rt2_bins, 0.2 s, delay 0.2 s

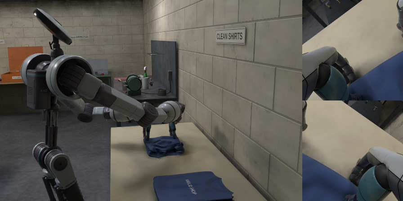R 832 -132 26, -12 -15 -98, 57 80 -20, 38, tips 21 29 153, 30 87 155, 6 87 154. L 667 -19 30, -12 -16 -98, -56 -81 20, 37, tips 22 -29 153, 30 -87 155, 6 -87 154. Base. Camera -695 -1578 774, 66 72 -22, 74 -68 -3

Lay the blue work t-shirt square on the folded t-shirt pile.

0 128 127 127 128 128 128 174 128 128 128 128 128 128 128 128 128 128 127 126 128 128 128 174 128 128 128 128 128 128 128 128 128 128 128 128
